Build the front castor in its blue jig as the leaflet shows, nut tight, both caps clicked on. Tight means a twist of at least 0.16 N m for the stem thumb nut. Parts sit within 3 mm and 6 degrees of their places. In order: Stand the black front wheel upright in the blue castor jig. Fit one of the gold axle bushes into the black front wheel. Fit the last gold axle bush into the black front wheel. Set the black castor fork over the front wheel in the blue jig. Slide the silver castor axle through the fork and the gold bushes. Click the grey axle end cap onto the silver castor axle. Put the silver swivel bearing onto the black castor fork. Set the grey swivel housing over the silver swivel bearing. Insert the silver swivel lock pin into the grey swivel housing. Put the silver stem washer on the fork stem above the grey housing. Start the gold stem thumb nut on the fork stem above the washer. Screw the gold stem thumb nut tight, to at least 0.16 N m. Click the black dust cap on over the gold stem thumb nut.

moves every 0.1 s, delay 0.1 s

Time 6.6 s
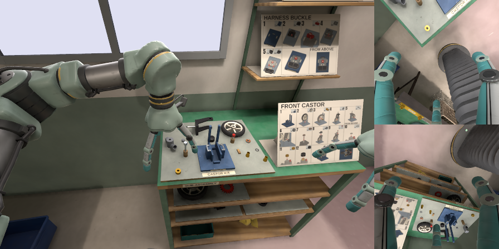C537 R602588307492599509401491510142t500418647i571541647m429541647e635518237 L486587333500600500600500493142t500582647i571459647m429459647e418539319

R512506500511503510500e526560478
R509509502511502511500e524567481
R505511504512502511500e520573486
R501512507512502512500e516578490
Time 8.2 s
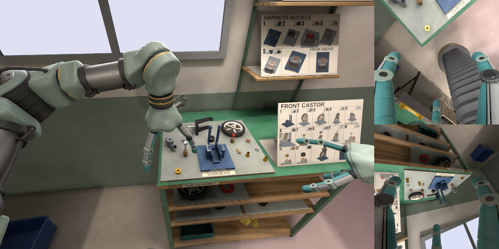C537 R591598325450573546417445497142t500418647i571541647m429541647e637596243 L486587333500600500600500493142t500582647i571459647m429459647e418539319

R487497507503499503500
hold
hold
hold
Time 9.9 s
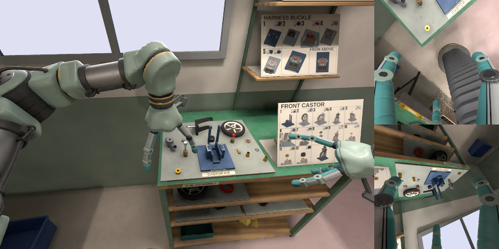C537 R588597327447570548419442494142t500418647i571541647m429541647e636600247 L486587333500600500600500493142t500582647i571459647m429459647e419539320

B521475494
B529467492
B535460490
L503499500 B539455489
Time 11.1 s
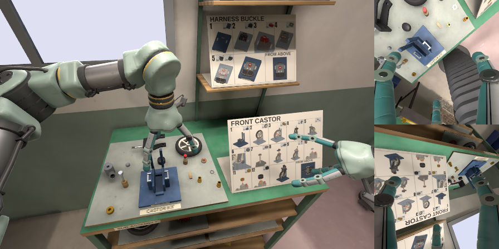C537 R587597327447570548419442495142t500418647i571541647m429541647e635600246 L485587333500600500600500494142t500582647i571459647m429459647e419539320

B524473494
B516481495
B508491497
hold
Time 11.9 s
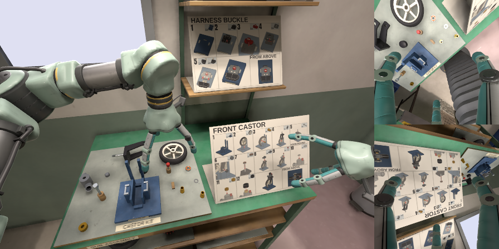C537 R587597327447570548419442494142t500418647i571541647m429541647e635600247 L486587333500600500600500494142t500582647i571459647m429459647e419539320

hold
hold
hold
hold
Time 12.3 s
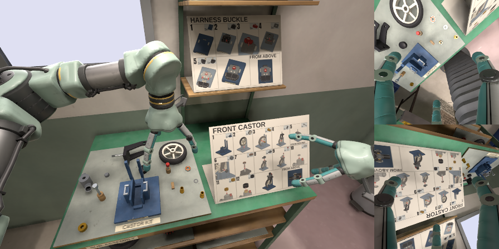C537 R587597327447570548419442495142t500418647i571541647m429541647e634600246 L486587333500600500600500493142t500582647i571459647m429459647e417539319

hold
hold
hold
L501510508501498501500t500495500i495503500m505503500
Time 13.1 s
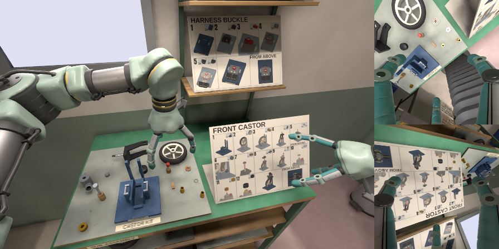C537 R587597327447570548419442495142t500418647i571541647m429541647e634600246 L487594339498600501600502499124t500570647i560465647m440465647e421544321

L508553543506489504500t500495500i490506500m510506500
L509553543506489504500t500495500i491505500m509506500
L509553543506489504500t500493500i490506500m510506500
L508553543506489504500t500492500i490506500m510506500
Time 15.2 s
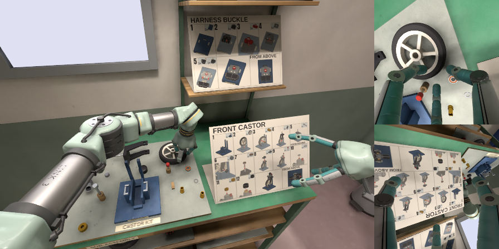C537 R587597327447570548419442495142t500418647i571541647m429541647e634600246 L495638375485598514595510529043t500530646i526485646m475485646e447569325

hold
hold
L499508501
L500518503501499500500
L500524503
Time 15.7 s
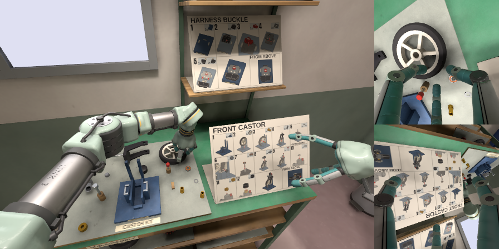C537 R587597327447570548419442495142t500418647i571541647m429541647e634600246 L495639376485598514595510530043t500530646i526485646m475485646e447571325

L500524501
L499522500500500500500
L499520499
L498515499
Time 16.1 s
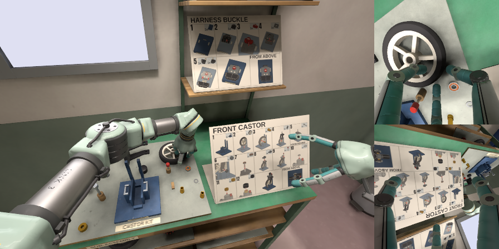C537 R587597327447570548419442495142t500418647i571541647m429541647e634600246 L495647376485598514595510530043t500530646i526485646m475485646e449575324

hold
hold
hold
Lt500497500i497502500m503502500
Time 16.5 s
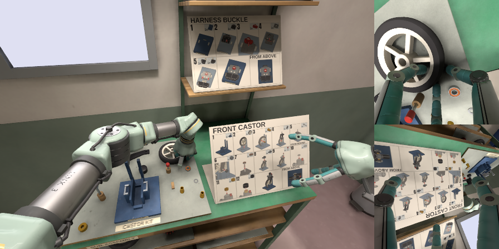C537 R587597327447570548419442495142t500418647i571541647m429541647e634600246 L495649377485598514595510530043t500529646i526485646m475485646e450577324

Lt500489500i490506500m509505500
Lm509505500
Lt500491497i489506496m511506496
L498500498t500486492i480512487m519511488
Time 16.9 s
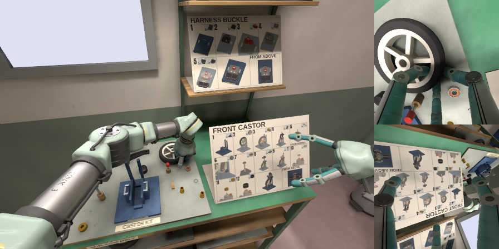C537 R587597327447570548419442495142t500418647i571541647m429541647e634600246 L495649377485598514595510530028t500522647i520489647m481489646e450577324

Lt500479487i471517479m527515480
Lt500485493i478512487m519509489
Lt500488494i479513487m514501494
Lt500490495i481514488m511498496
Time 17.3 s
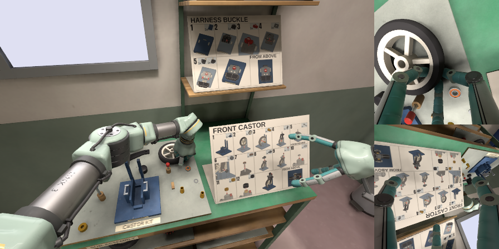C537 R587597327447570548419442495142t500418647i571541647m429541647e634600246 L495650377485598514595510530021t500518644i519488645m485497642e450577324

Lt500488494i478516486m515499494
L499497499t500490496i481515488m513497496
L499492499i481516488
L499484499
L499472497i481517487m514497495
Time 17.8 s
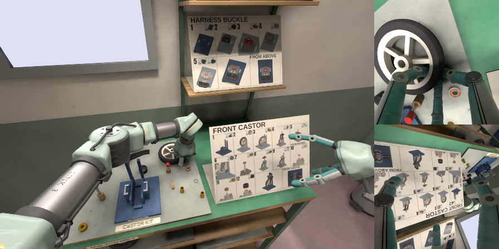C537 R587597327447570548419442495142t500418647i571541647m429541647e634600246 L495649376485598514595510530021t500518644i519488646m486495643e450576324

L500460494
L502451483501499499500i479517486m512497496
L505448469t500488494i475518483m514499495e483473503
L507447456501499498500t501486493i471519480m516501493e479473502
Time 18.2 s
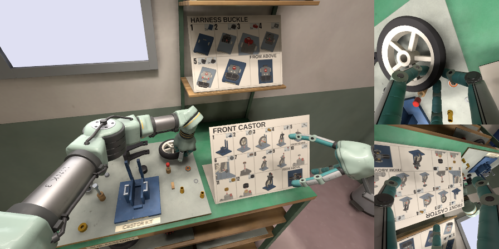C537 R587597327447570548419442495142t500418647i571541647m429541647e634600246 L495638374485598515595510530021t500518644i522489646m488493642e445568325

L508448448500498497500t501484491i468520477m518502491e479472501
L507449443500497495500t501484491i468520476e477474500
L504452440499496492500t501485492i470519478
L497456437497494487500t501486492
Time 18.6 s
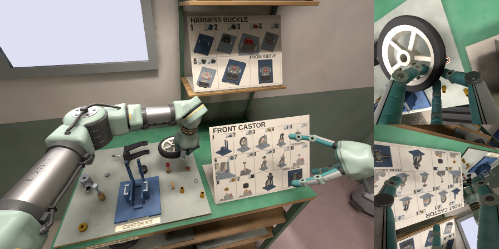C537 R587597327447570548419442495142t500418647i571541647m429541647e634600246 L498622359489598515594506532020t500517643i522489646m489494642e437560325

L489460436496491481500
L479467434493488474500t501486492m517501492
L470473435491485467500
L461480436489482461500
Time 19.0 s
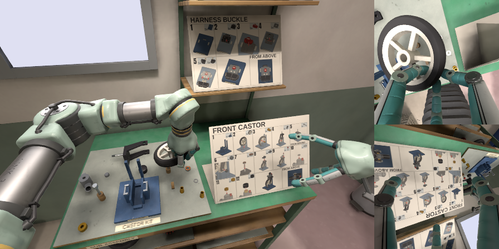C537 R587597327447570548419442494142t500418647i571541647m429541647e634600246 L496611340508599511590488541020t500516643i522489646m489493642e418563322

L456485438488480458500t501487493m516500493e404571441
L452489439488479456500e403573421
L452492441488480456500e402558402
L455493445489481459500t501487493i470520477m515500493e406533392
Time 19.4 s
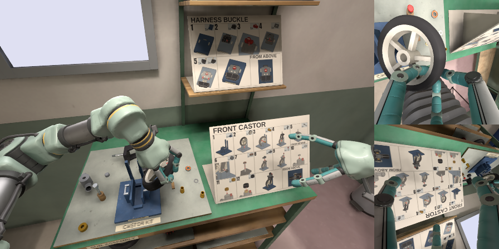C537 R588597327447570548419442494142t500418647i571541647m429541647e635600246 L485606321548587505568459560020t500516643i522489646m489493642e389584301

L460494449489483462500t501487494i469520477e414504387
L466493455490485466500t501487494m515499494e428481392
L472494464492487471500t501487494e445468406
L476494474493489476500t502487493
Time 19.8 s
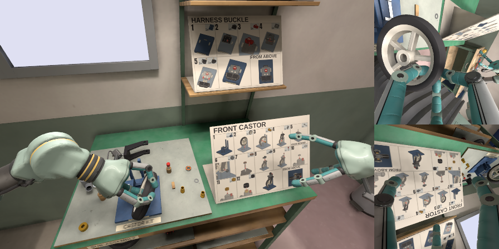C537 R588597327447570548419442494142t500418647i571541647m429541647e635600246 L474604307577563508537445575020t500516643i522489646m489493642e365583269

L479495480494491479500t502487493i469520476
L481495483494492481500t502487493m514498494
L481496488495491482500t502488493
L479497499495491483500t502488493
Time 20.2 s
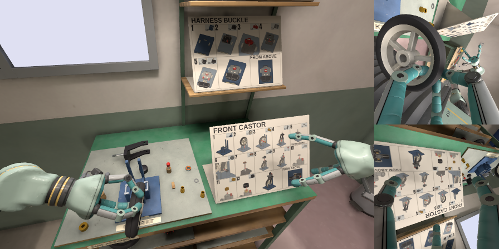C537 R588597327447570548419442495142t500418647i571541647m429541647e635600247 L468603300589544512517445582020t500516643i522489646m489493643e357570252

L477498512495491484500t502488494m514498495
L476498521495492484500t502488494
L478498533496493485500t502488494m513497495e502514500
L480497546497496488500t502488494
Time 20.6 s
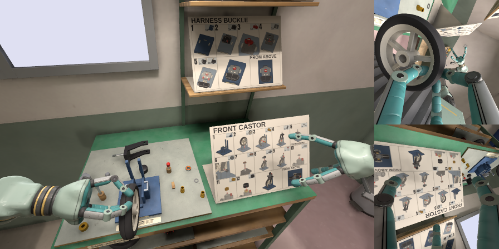C537 R588597328447570548419442495142t500418647i571541647m429541647e635600247 L462602303594530517501448586021t500517643i522489646m488492643e356564248

L484498552498498492500t502488494i469520476m514497495
L487498550498499495500t502488494
L491498538t502488494
Lt502488494
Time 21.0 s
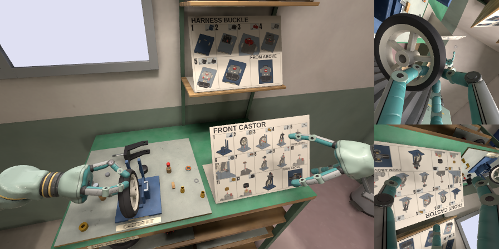C537 R588597327447570548419442495142t500418647i571541647m429541647e635600247 L457602318596521519494451587021t500517643i522489645m488492643e359578252

Lt502488494
Lt502488494m514496495
Lt502489494
L500499499t502489494i469520475
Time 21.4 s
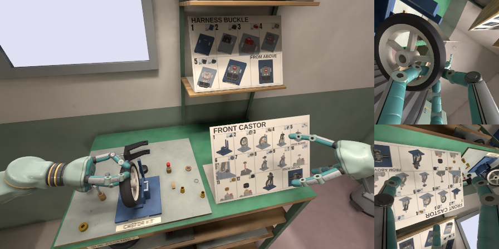C537 R588597327447570548419442495142t500418647i571541647m429541647e635600246 L456601322596521519493451587021t500517643i522489645m488492643e360580253

Lt502489494
L500502502497500501500t502489495
L500506504492499502500t502489495
L500511508490499502500t502489494
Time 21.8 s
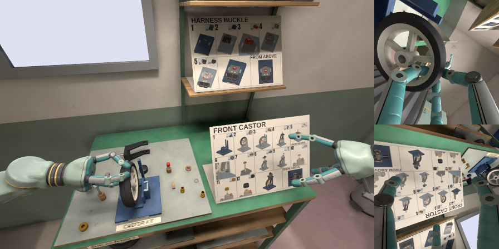C537 R588597327447570548419442495142t500418647i571541647m429541647e635600246 L456602323596522519493452588021t500517643i522489645m488492643e360581254

L500516512491499502500t502488494
L499520514493500502500t502488494
L498523515t502488494
L496525514t502488494i469520476
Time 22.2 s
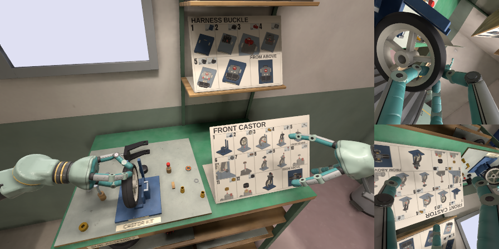C537 R588597327447570548419442495142t500418647i571541647m429541647e635600247 L456606327595525517494460591021t500518644i521489644m487493643e362585258

L495530513t500483491i472515484m521510485
L495523512
L496517508
L498514504i471518480m518505489
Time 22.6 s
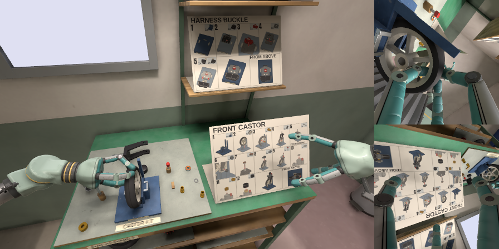C537 R588597327447570548419442495142t500418647i571541647m429541647e635600246 L455614331595526517494462592019t500517643i520488645m488498641e364590260

L498513501
L498510500
Li473519481m519502490
Lm520500490
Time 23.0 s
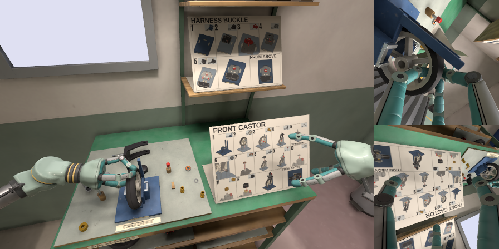C537 R588597327447570548419442495142t500418647i571541647m429541647e635600247 L455617333595526517494461592019t500518644i518488644m487500641e365592261

hold
Lm521498490
hold
Li475519481m521497490
L500505496502500501500
L501505496507500502500t500483491i475520481m522496491
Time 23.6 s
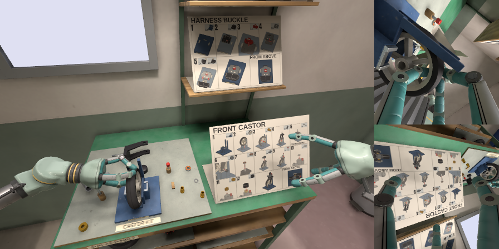C537 R588597327447570548419442495142t500418647i571541647m429541647e635600246 L455617333595526518494460592019t500518644i518489644m486500641e365592261

L502505496511500504500
L503504496513500504500i475521481m522494491
L503504496511500504500
Li477523480m523492491
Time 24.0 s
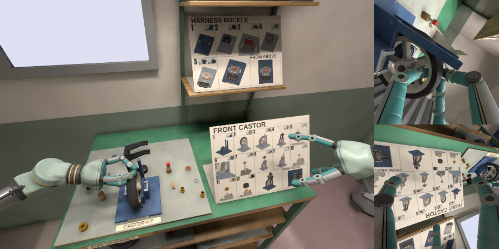C537 R588597327447570548419442495142t500418647i571541647m429541647e635600247 L456617333594526521495450586019t500518644i516488644m485502641e365592260

hold
L501504497502500501500i477524480m524490491
hold
Li478525479m524489491
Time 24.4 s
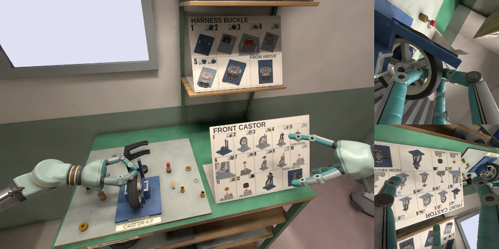C537 R588597327447570548419442495142t500418647i571541647m429541647e635600247 L456617333594526522495447585019t500518644i516488644m485502641e365592260

Li478526479m524488491
hold
Li479526480m525486492
hold
Lt499483491i480527479m525485491
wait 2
Lt499483491i481528480
hold
L499499499500500500500
Lt499483490i481529479
hold
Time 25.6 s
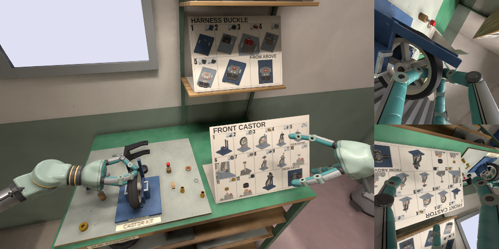C537 R588597327447570548419442495142t500418647i571541647m429541647e635600247 L456617333594526522495448585019t500517643i519489644m487499641e365592260

hold
Lt499486492m522489492
hold
L500499499500500500500
hold
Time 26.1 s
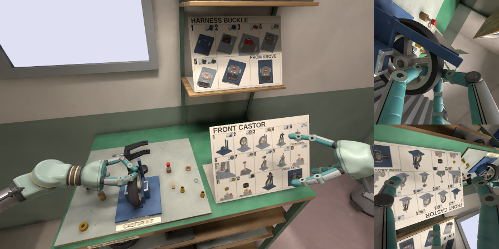C537 R588597328447570548419442495142t500418647i571541647m429541647e635600247 L456617332594526521495448586018t500516642i521490645m488497642e365592260

hold
L499499500t499486493i475527478m521490492
hold
Lt500492496i484516489m511497496
Lt500499500i498502500m501499500
Lt500501500i501500500m499499500
Lt500502499i502500500m498498500
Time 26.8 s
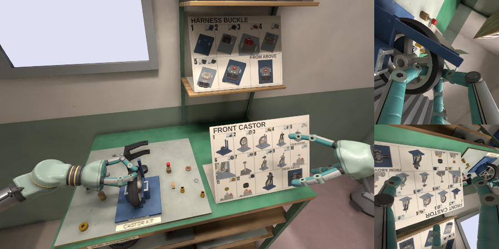C537 R588597327447570548419442495142t500418647i571541647m429541647e635600247 L456617332594526521495449586020t500517643i522489645m487498642e365592260

Lt500503499i503500499m498497500
Lt500507501i504498500m492493502
Lt500511503i505496501m488489504
Lt500509503i502496501m487487504
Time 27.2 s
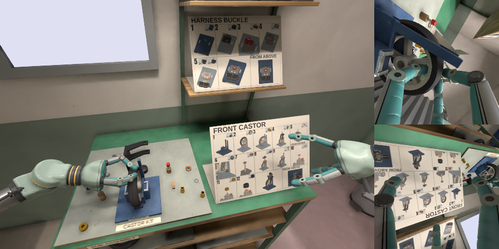C537 R588597327447570548419442495142t500418647i571541647m429541647e635600246 L456617332594526521495448586031t500523643i526488645m482493643e365592259

Li500498501m493493503
Lt500502501i500498501
L498498499501500500500
L492497499502500500500t500501501
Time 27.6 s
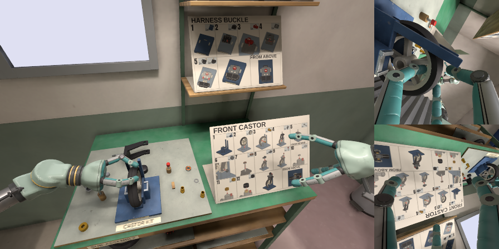C537 R588597327447570548419442495142t500418647i571541647m429541647e635600246 L456617332594526521495448585045t500530646i527485646m473484646e365592259

L484495498i501499501
L475493495
L470486493500499503500i500501500
L468476493499497509500i499501500
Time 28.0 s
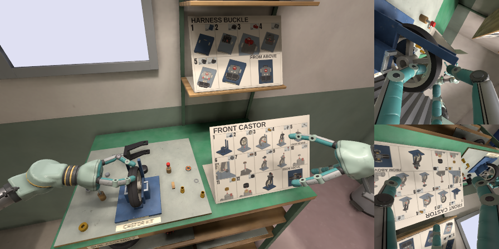C537 R588597327447570548419442495142t500418647i571541647m429541647e635600246 L451616332594526522495447585046t500531647i528484647m473484647e363589256

L469468495497496518500
L473467498495494529500
L475470501493492537500
L476473505493491541500
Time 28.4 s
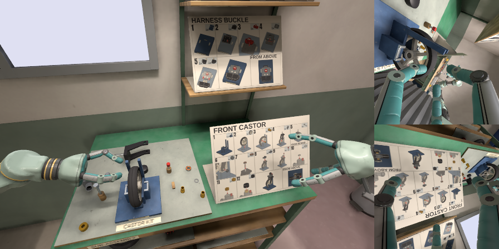C537 R588597327447570548419442495142t500418647i571541647m429541647e635600247 L442608331586545524502449586046t500531647i527485647m473484647e359573255

L475476507493489543500
L475478509494488543500
L477480509494488540500
L482483508495490534500
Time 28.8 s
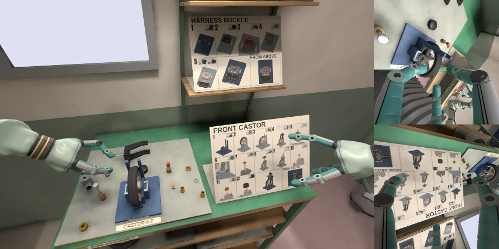C537 R588597327447570548419442495142t500418647i571541647m429541647e635600247 L434603332556579526514460590045t500531647i527485647m473484647e360570263

L488487505496492526500
L494491502
hold
hold
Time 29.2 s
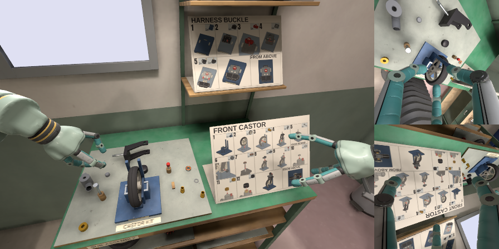C537 R588597327447570548419442495142t500418647i571541647m429541647e635600246 L430599334531591526516467593045t500531647i527485647m473484647e364569272

hold
hold
hold
hold
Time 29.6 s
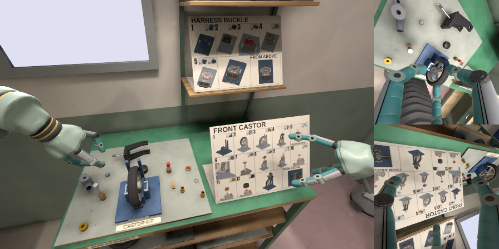C537 R588597327447570548419442495142t500418647i571541647m429541647e635600246 L429599334530592526517468593045t500531647i527485647m473484647e364569273

hold
L501500499
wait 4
Lt500502501i502499501m499499501
Lt500513503i512493503m489494503
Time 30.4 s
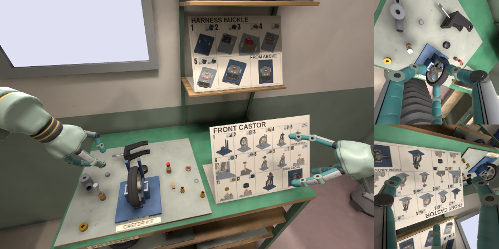C537 R588597327447570548419442495142t500418647i571541647m429541647e635600246 L430599334530592526517468593046t500531647i527485647m473484647e364569273

Lt500530504i527484503m473485504
Lt500543500i537478500m464479501
Lt500537497i533481497m467481497
Lt500521496
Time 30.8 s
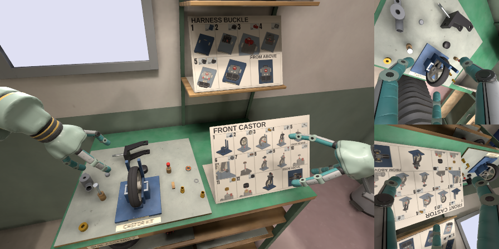C537 R588597327447570548419442495142t500418647i571541647m429541647e635600246 L430599334530592526517468593128t500573649i562464650m438464650e364569273

Lt500510497i509495497
Lm497498498
hold
Lt500499500
